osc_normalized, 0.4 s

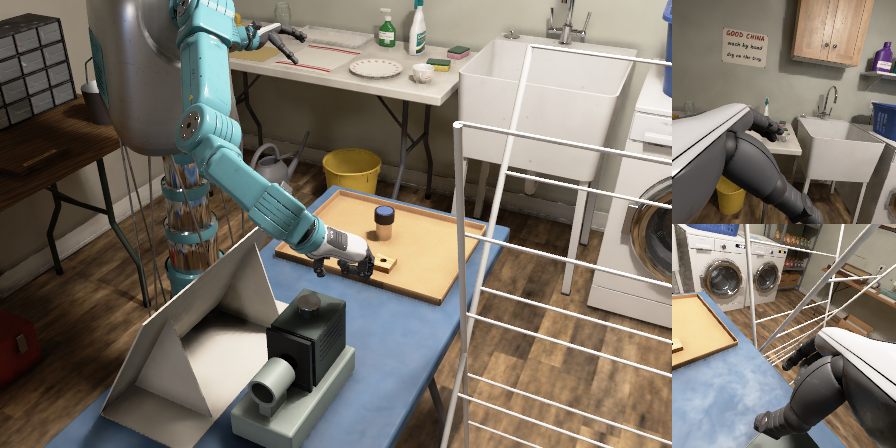R 108 -736 215, 17 35 -92, 88 -47 -2, 44, tips 15 6 124, 15 86 125, 6 43 74. L 410 167 332, 77 -34 -54, -55 -78 -30, 96, tips 15 12 123, 21 -106 124, 4 -106 125. Base. Camera -326 -1601 909, 37 77 -52, 90 -44 0

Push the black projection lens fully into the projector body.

[0.497, 0.286, -0.098, 0.228, -0.065, 0.272, 0.09, 0.000, 0.000, 0.000, 0.000, 0.000, 0.000, 0.000, 0.000, 0.000, 0.000, 0.000, 0.000, 0.000, 0.000, 0.000, -1.00, 0.000, 0.000, 0.000, 0.000, 0.000, 0.000, 0.000, 0.000, 0.000, 0.000, 0.000, 0.000]
